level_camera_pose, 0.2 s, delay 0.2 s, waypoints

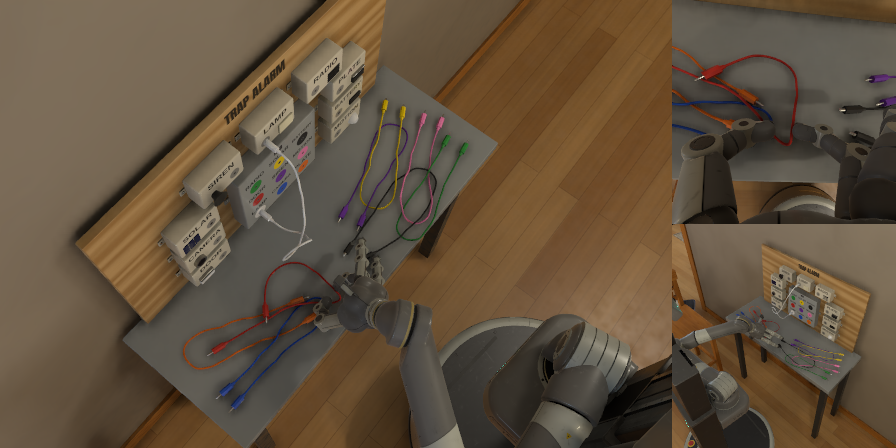R 27 1463 444, -51 74 45, 63 -4 78, 20, tips 0 -23 158, 30 125 157, 0 21 160, -30 124 157. Base. Camera 1490, 2 92 38, 100 -3 0
R507866361449574545563496578020t500500500i500500500m500500500r500500500 B500500500

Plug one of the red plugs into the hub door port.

R507865361450574545563496578020
